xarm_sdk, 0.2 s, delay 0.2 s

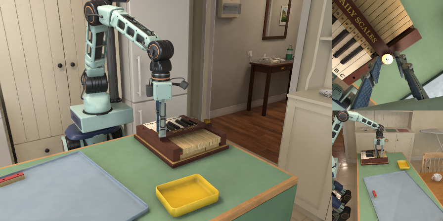R 523 73 107, -1 0 -100, 93 -37 -1, 38. Base. Camera 1254 -379 472, -79 52 -32, 55 84 0
arm.set_servo_cartesian([523.4, 72.9, 106.9, -179.4, 0.3, 68.4])
arm.set_gripper_position(233)
base.move(0.0, 0.0, 0.0)

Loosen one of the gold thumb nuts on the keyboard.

arm.set_servo_cartesian([523.2, 73.0, 107.4, -180.0, 0.6, 12.7])
base.move(-0.1, 0.1, 0.0)
